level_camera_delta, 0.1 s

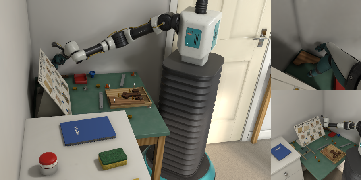R -470 879 1812, -44 88 -15, -32 0 95, 91, tips 14 -7 124, 24 100 125, 6 100 125, -10 40 66, -21 39 59. Base. Camera 978, 3 49 87, 100 -6 0

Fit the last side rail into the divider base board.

R500518500500500500499t500500500i500500500m500500500r500500500l500500500 B500500500
